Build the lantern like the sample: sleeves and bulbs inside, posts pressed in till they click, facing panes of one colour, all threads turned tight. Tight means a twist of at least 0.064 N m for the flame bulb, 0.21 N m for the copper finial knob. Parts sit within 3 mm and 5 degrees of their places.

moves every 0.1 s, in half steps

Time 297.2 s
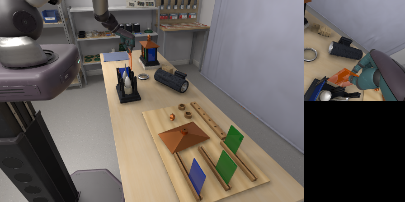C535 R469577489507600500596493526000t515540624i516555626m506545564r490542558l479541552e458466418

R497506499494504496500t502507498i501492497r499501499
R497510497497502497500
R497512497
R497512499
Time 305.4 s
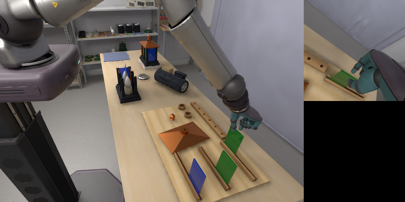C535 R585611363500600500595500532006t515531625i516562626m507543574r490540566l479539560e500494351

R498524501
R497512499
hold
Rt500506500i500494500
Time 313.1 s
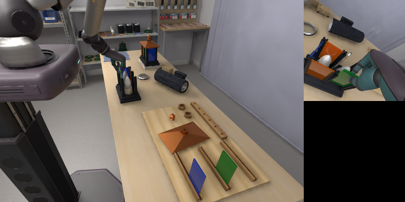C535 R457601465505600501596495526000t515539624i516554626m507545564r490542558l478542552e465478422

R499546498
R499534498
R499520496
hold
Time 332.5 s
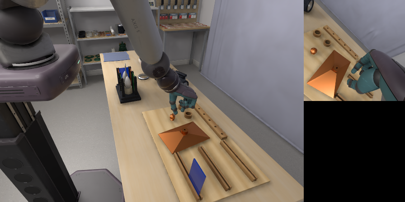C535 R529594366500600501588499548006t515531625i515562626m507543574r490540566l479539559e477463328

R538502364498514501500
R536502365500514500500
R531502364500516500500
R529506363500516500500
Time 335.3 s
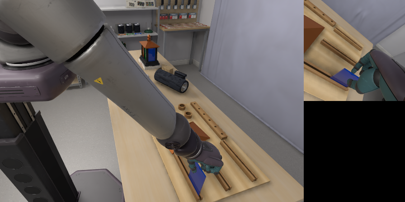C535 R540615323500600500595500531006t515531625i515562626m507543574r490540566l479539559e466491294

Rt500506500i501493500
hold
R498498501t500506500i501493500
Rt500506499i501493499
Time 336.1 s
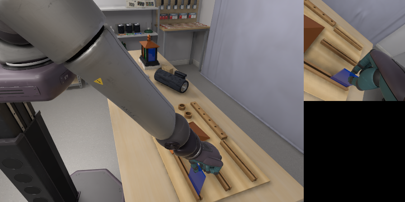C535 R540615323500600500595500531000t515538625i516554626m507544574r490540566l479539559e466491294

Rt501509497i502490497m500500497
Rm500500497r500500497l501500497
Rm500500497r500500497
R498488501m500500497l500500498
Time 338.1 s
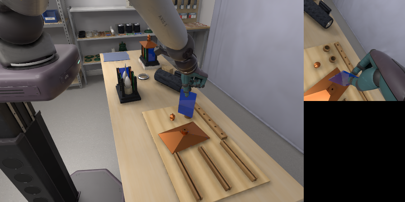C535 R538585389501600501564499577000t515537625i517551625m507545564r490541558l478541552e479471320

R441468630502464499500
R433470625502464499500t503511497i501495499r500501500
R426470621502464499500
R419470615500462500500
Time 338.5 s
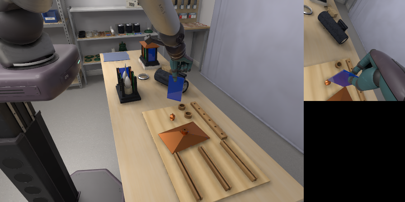C535 R527580411501600502547498588000t516538625i517553626m507545564r490542558l478541552e482468329

R412470611502462499500
R406470607502462499500i501491497
R400470602502462499500
R396470597502462499500
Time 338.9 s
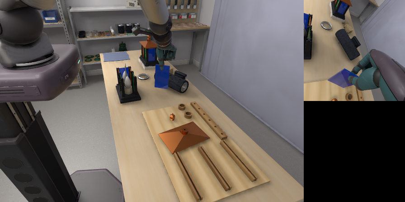C535 R512575429501600502526498597000t516539625i516553626m507545564r490542558l478541552e484466338

R392470592502460499500
R388470585500460500500
R382470581501460502500
R381470577501460502500
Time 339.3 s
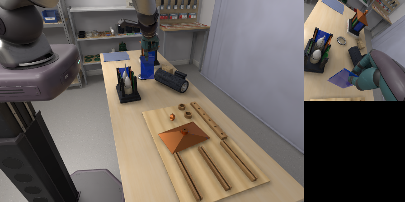C535 R494570445500600502503498600000t516539625i516553626m507545564r490542558l478541552e485464347

R378474574503460501500
R385492565502462499500
R396522555502466499500
R422546538500476500500
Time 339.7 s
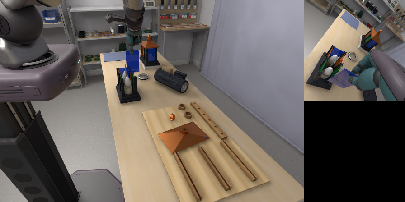C535 R475569457500600503481497598000t516539625i516553626m507545564r490542558l478541552e486465358

R452554521501486502500
R477544508
hold
hold
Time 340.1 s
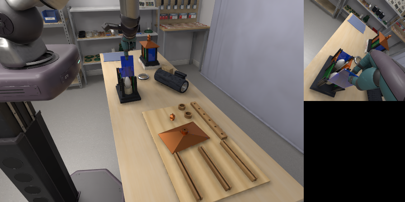C535 R469577460499600503475497597000t516539625i516553626m507545564r490542558l478541552e489469365

hold
hold
hold
hold
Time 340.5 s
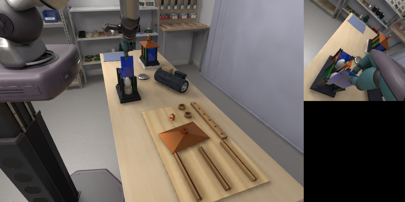C535 R469577460499600503475497597000t516539625i516553626m507545564r490542558l478541552e489469365

R501498496
R500498494
hold
hold
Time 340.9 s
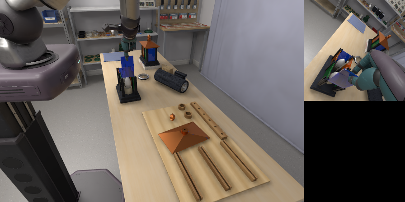C535 R469577459499600503475497597000t516539625i516553626m507545564r490542558l478541552e489469365

hold
R497498499502498499500
R497502497504494501500
R497504497507490502500t501509497
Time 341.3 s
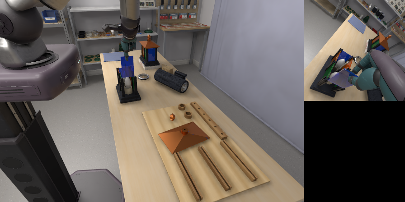C535 R469577459499600504474496596000t516539625i516553626m507545564r490542558l478541552e490470364

R497508497507492502500
R499510498
R497512499
R497512499
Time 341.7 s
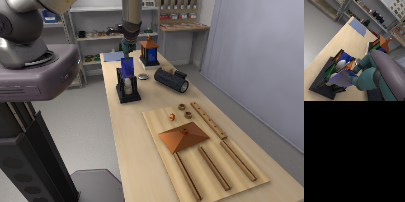C535 R469579459498600507470493595000t515539625i516553626m507545564r490542558l478541552e493474362

R497510497
hold
hold
hold
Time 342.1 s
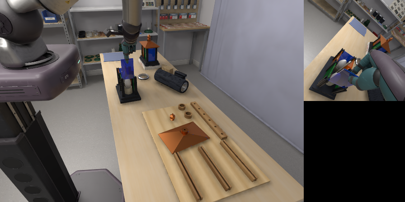C535 R469580459498600507470493595000t515539625i516553626m507545564r490542558l478541552e493475362

R497502499
R499520498
R499540498
R499564498
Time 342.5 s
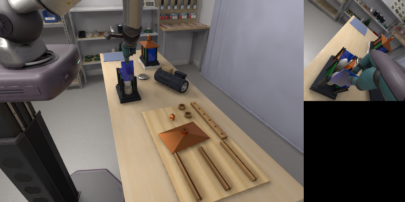C535 R469585459498600507470493595000t515539625i516553626m507545564r490542558l478541552e494477364

R499580498
R497588497
R497590497502500499500
R497578497
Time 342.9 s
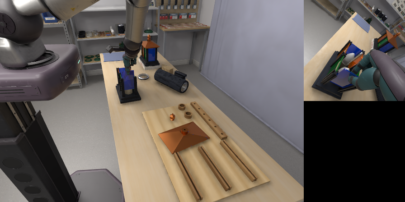C535 R469599459497600507470492595000t515539625i516553626m507545564r490542558l478541552e497485370

R499564496
R499546496
R499532498
R497518499
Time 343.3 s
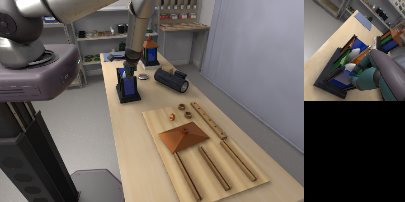C535 R469608459498600508470492595000t515539625i516553626m507545564r490542558l478541552e499492374

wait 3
R499498498
hold
Rt501504499i501496499
Rt501500500i500499500
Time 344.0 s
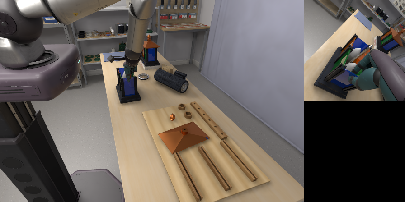C535 R469608459498600508470492595000t515539625i516553626m507545564r490542558l478541552e499493374

Rt500498500i500502500
Rt500496500i499504500
Rt500492499i499511499m500499502r500500502l500500502
Rt500492499i499513498m500499505r500500503l501498503
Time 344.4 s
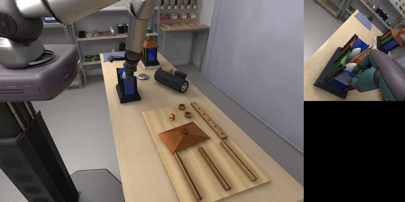C535 R469608459498600508470492595001t515534625i516556627m507544565r490542558l478541552e499493374

Rt500497500i499508498m500500506r500500504l501497503
Rt500501500i500502500r500500503l500499502
R497492499i500498501m500501503l500500502
R497478499r500500502l500500502
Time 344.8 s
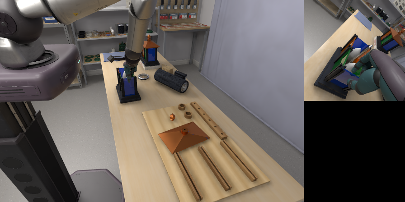C535 R469608459498600508470492595007t515531624i516563625m507544571r490542562l478539556e499492374

R497456499m500500502r500500502
R499432496l500500502
R499418496m500500502r500499501l501500502
R499414496m500500501r500499501
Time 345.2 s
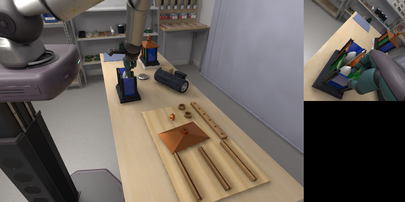C535 R469599459498600508470492595006t515532624i516562626m507544573r490542564l478539558e497486371

R497424499m500499501r500499501
R497440499r500499501l500500501
R497460499
hold
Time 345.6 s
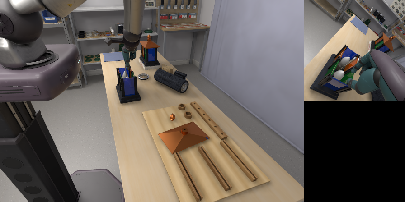C535 R469588459498600508470492595006t515532624i516562626m507543574r490540565l479539560e495479366

Rr500500501
hold
hold
Rt500499501i500502501m499500501
Rt499490502i500513502m499501512
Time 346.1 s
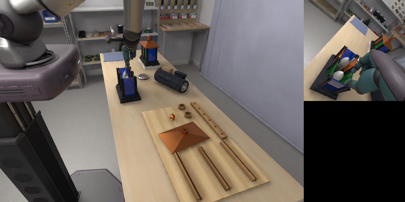C535 R469587459498600508470492595008t515531625i516564626m506543575r490540566l479539560e495479365

Rt499474503i500527502m498512533
Rt500464499i504535499m499540546
Rt501467496i507529496m500560536
Ri507517496m502542517
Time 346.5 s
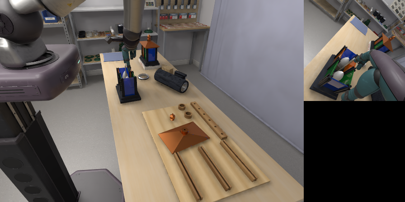C535 R469587459498600508470492595087t515493624i521601625m505591626r490540566l479539560e495479365

Rm502527502
hold
Ri501501500
hold
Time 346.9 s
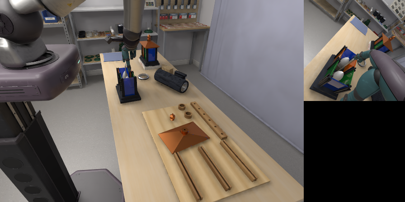C535 R469587459498600508470492595096t515488623i524606624m506606625r490540566l479539560e495479365

hold
hold
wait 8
R502478495500502500500t500501501i500498501m500498500
R511460490500506500500
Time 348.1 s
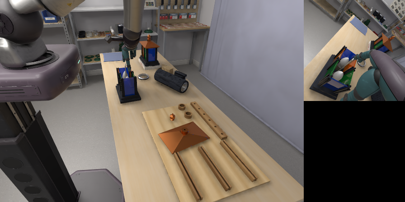C535 R469586459498600508471492595096t515488623i524605625m506605625r490540566l479539560e495478365

R535454477500518500500m500499500
R557466463498530501500t500505501i500495500m500494500
R574488451498540501500t500514501i500489500m500488500
R583510446498546501500t500514501m500488500
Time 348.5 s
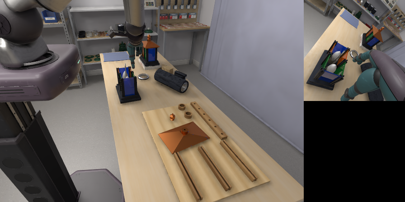C535 R479581453499600507488493599084t515496624i523594627m506596625r490540566l479539560e491471359

R585524441497548499500i500494498m500488500
R585528439497548499500i500492499m500488500
R581530436497548499500t499502498i500488500m500488500
R579530435497548499500t499508499i500487500m500488500
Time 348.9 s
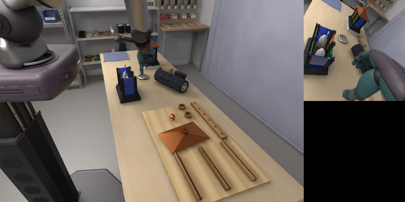C535 R493586443500600506516494599062t515505624i523583625m506581625r490540566l479539560e487466359

R576530433497548499500t500511500i500493500m500495500
R574530432497548499500t500511500i500495500m500495500
R573530428497550499500t500501500i500499500m500498500e491488529
R570530427497548499500t500504500i500496500m500495500r500500498l500501498e495494527
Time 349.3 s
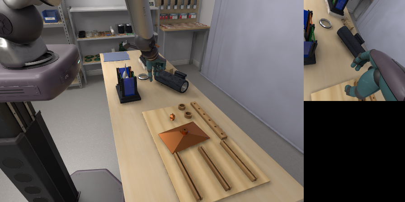C535 R506591432502600504543495590046t515515624i523577625m506575625r490540566l479539560e485463363

R567530426498548501500t501500500i500499500m500499500r500499500l501500500e498498526
R565530425498548501500t500506500i500498500m500498500r500500499l501500499e502504523
R562530423498548501500t500503500m500501500r500500501l500500501
R559530420498548501500t500504500i500498500m500499500r500501500
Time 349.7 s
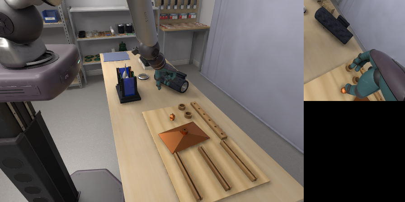C535 R517597419502600503567497575040t515519624i523574625m506574625r490540566l479539559e485464366

R557530419498548501500t499500500i501500500m500501500r500500501
R556530417498548501500t500499500i500501500m500501500
R551530417498548501500t500499500
R551530415498548501500
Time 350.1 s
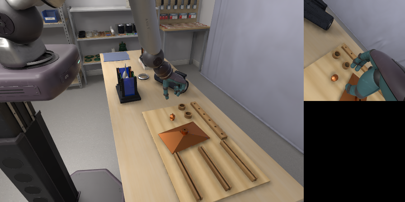C535 R526602408501600502583498556041t515519624i524575625m506574625r490540566l478539560e487467367

R548530413498548501500
R545530410498548501500
R542534407498548501500
R541540410498548501500
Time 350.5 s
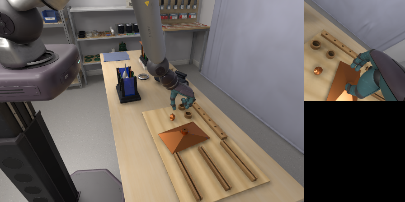C535 R535608391501600501596499527041t515519624i523575625m506575625r490540566l478539560e490470368

R532562421498540501500
R523578439498532501500
R512578460500520500500
R505562479
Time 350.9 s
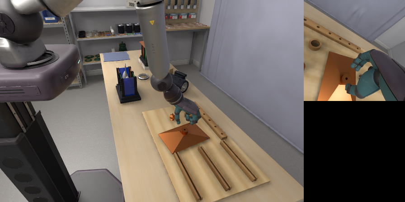C535 R539620381500600500599500510041t515519624i523575625m506575625r490540566l478539560e496481369

R501538491
hold
hold
hold
hold
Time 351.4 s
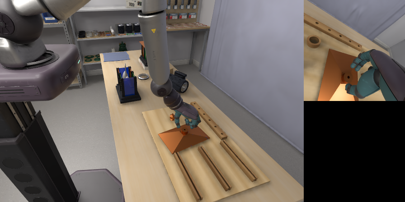C535 R539624381500600500600500509041t515519624i523575625m506575625r490540566l478539560e498485368

R499514498498500501500
R499528498
R497538499
R497536499
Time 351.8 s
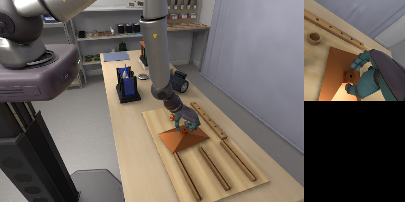C535 R539628381500600500600500509041t515519624i523575625m506575625r490540566l478539560e499489369

R497524499
hold
hold
Rt500505500i500496500m500495500
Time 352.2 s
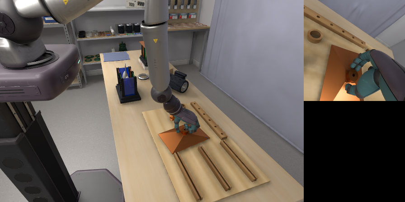C535 R539630381500600500600500509041t515519624i523575625m506574625r490540566l478539560e500492369

hold
Rt500505500i500495500m500495500
Rt500505500i500496500m500495500
Rt500504500i500496500m500495500
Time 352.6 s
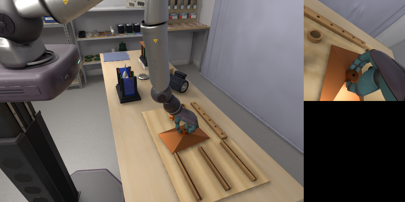C535 R539631381500600500600500509028t515525625i523569625m506567625r490540566l478539560e500492369

Rt500504500i500496500m500495500
Rt500505500i500496500m500499500
Rt500501500i501500500m500499500
Rt501511497i500496499m500494498r500500498l501500499
Rt502520493i499491497m499489495r500500497l501500497
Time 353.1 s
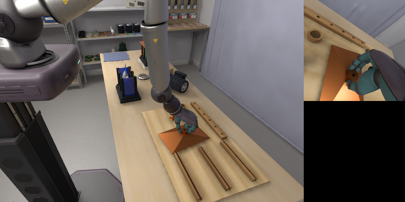C535 R539630381500600500600500509023t515528624i524567625m506566626r490540565l479539559e500492369

Rt502523492i498489497m499488495r500500497
Rt502523492i498488497m499487495r500500497l501500497
Rt502523492m500487495r500500497
Rt503525490i498487496m500486494r500500497l500500498
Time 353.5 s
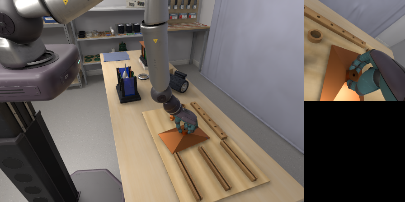C535 R539631381500600500600500509021t515529624i524565625m506565625r490540561l479539555e500492369

Rt503523492i498489496m500488495r500500497l500500498
Rt502518494i498492497m500490496l500500498
Rr500501497l500501498
R499494498l500501498
R499484498t502520494i499491498m500489496l500501498
R499474498t503522492i499489497m500488495r500501499
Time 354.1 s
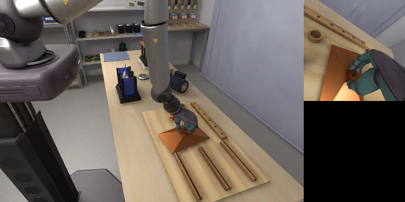C535 R539630381500600499600500509021t515529624i524566625m506565625r490541557l479541552e500492369

R499464498t503525491i498488496m500487494l500501499
R498462501t502526491i498487496m500486494r499501499
R498460501r499501499
R497468499
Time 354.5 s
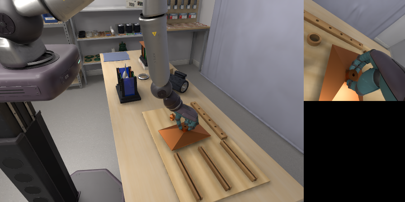C535 R539625381500600500600500509021t516529624i524565625m507565625r490542556l478542551e498487370

R499478498
hold
hold
hold
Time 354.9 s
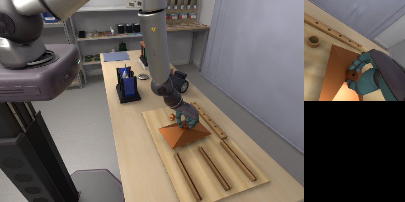C535 R539623381500600499600500509021t516529624i524566625m507565625r490542556l478542551e497485369

R498474501
R496452508500498500500
R492422526500492500500
R485408550500484500500
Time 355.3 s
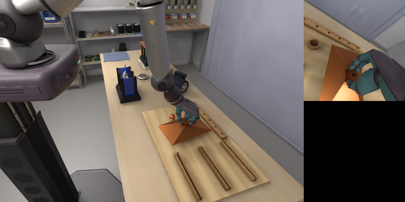C535 R539617382500600499599500511021t516529624i524566625m507565625r490542556l478542551e495479370

R477408580500474500500
R468422604500466500500
R460434617500460500500
R453442622500458500500
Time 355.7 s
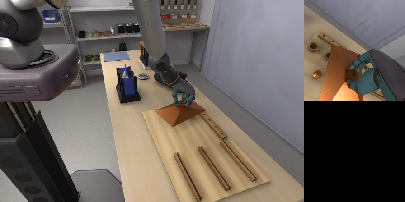C535 R534604398500600499596500528021t516529624i524566625m507565625r490542556l478542551e487468376

R449444621500458500500
R445444621502456499500
R439444616502456499500
R434444614502456499500
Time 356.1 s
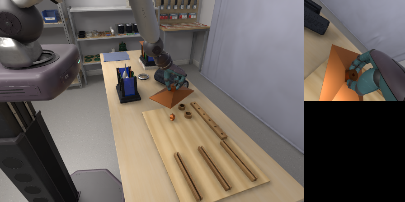C535 R526595419501600499586500551021t516529624i524566625m507565625r490542556l478542551e480461382

R428444610500456500500
R424444609500454500500
R418444605500454500500
R415444602500454500500
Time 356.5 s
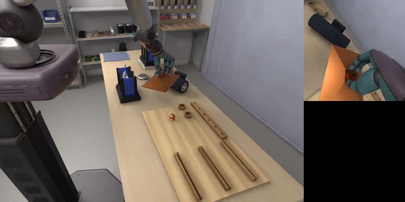C535 R513587437501600499570500572021t516529624i524566625m507565625r490542556l478542551e473455385

R411444597500454500500
R406444594502456499500
R402444589502456499500
R396446585503456501500
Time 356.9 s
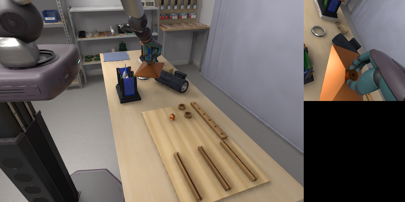C535 R500579452501600499551500586021t516529624i524566625m507565625r490542556l478542551e467451387

R392448580501456502500
R389452577500456500500
R384462574500454500500
R383478570500456500500
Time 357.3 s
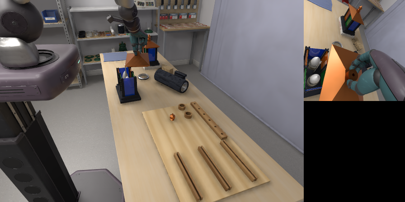C535 R480571467501600499524500597021t516529624i524566625m507565625r490542556l478542551e462449389

R395512558503462501500
R413544543503470501500
R443558526503480501500
R469552513
